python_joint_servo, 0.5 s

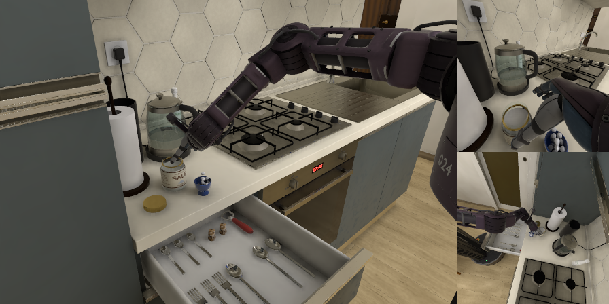R joints 91 48 -130 84 -139 74 -1, 572 -414 1011, 60 -18 -78, -26 -96 3, 81, tips 13 -10 103, 18 88 105, 4 90 105, -11 90 102, -23 85 87. Torso joints 805. Camera 380 349 1422, 7 -88 -47, -100 -8 0
arm.servo_j([1.586, 0.829, -2.263, 1.459, -2.419, 1.298, -0.021])
arm.gripper.move(0.081)
arm.move_thumb(0.013, -0.010, 0.103)
arm.move_index(0.018, 0.088, 0.105)
arm.move_middle(0.004, 0.090, 0.105)
arm.move_ring(-0.011, 0.090, 0.102)
arm.move_little(-0.023, 0.085, 0.087)
torso.move(0.805)

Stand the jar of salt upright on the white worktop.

arm.servo_j([1.695, 0.912, -2.258, 1.634, -2.412, 1.406, -0.045])
arm.move_index(0.018, 0.090, 0.104)
arm.move_little(-0.024, 0.088, 0.085)
